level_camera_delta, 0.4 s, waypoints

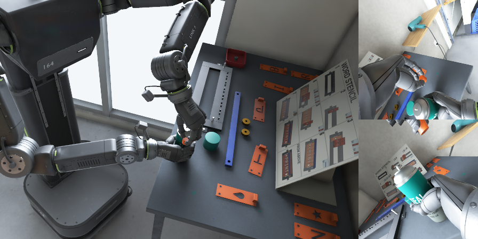R 116 715 587, 65 15 75, 76 0 -65, 20, tips 13 22 103, 18 57 104, 4 53 104, -10 59 101, -23 69 91. L 93 601 498, 0 100 -1, -75 1 67, 5, tips 12 -30 104, 21 -51 105, 4 -44 105, -9 -36 47, -18 -35 43. Base. Camera 776, 9 73 68, 99 -12 0

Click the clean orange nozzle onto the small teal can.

R500502500500500500485t501527491i500485496m500497499r500495499l500497500 L506473555501540500495t501484494i497512495m501504497r500500500l501501501 B500500500
